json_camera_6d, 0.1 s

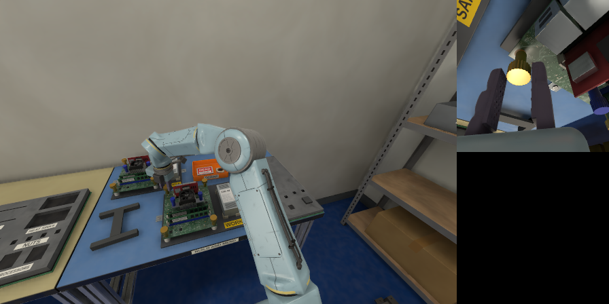R -243 144 671, 0 85 53, 92 20 -32, 29. Camera 526, 0 -85 -53
{"arm": {"position": [-0.243, 0.144, 0.671], "rotation": [0.381, -0.492, 0.783, 0.924, 0.203, -0.322], "gripper": 0.029}}

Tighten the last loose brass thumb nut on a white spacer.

{"arm": {"position": [-0.242, 0.141, 0.677], "rotation": [-0.038, -0.531, 0.846, 0.999, -0.019, 0.033], "gripper": 0.029}}
